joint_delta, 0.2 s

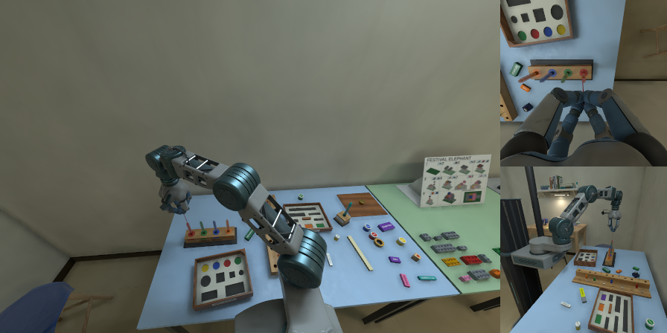R joints 1 -58 42 57 0 81 12, 492 408 997, 0 0 -100, 71 71 0, 0, tips 0 -8 157, 9 0 159, 0 8 159, -8 0 159. Torso joints 585. Base. Camera 26 157 1570, 79 -6 -61, -8 -100 0

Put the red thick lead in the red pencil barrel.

R500500504501500495500500t500504498i490499494m500491496r510499495 B500500500
